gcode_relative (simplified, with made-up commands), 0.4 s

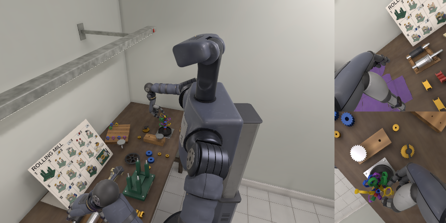R 228 -590 154, -77 12 -63, 64 10 -77, 17, tips 14 24 125, 16 68 126, 7 43 68, -9 40 61, -21 40 55. L 455 239 289, 0 0 -100, -95 30 0, 96, tips 15 12 123, 21 -106 124, 4 -106 125, -13 -107 122, -28 -104 102. Base. Camera 190 622 981, -1 -84 -55, -100 0 1

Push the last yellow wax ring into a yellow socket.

T1 G91 G1 X8.4 Y-1.6 Z6.5 A0.0 B-0.2 C0.0 S14.8
T1 M100 (thumb) 0.0 1.1 0.1
T1 M100 (index) -0.9 -0.2 -1.0
T1 M100 (middle) 0.0 0.8 2.1
T1 M100 (ring) -0.9 -0.1 2.8
T1 M100 (little) 0.0 -0.1 2.6
